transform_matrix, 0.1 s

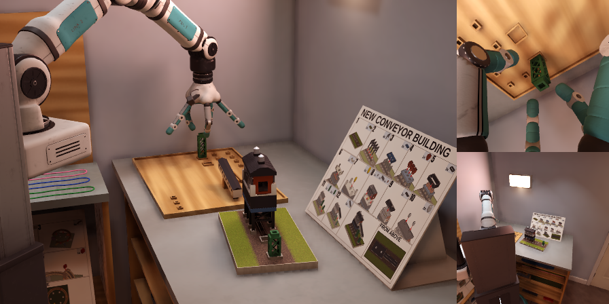R 729 -30 110, 4 6 -100, 66 75 7, 64, tips 0 -40 146, 113 -37 129, 23 32 147, -24 33 146, -112 -37 130. Base. Camera -912 -1142 661, 81 50 -30, 52 -85 -2
matrix: -0.750 0.660 0.041 0.729 0.661 0.748 0.058 -0.030 0.007 0.071 -0.997 0.110; gripper: 0.064; thumb: 0.000 -0.040 0.146; index: 0.113 -0.037 0.129; middle: 0.023 0.032 0.147; ring: -0.024 0.033 0.146; little: -0.112 -0.037 0.130
base: 0.000 0.000 0.000

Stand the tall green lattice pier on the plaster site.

matrix: -0.752 0.658 0.050 0.731 0.660 0.749 0.061 -0.029 0.003 0.078 -0.997 0.105; middle: 0.024 0.032 0.147; little: -0.112 -0.036 0.130
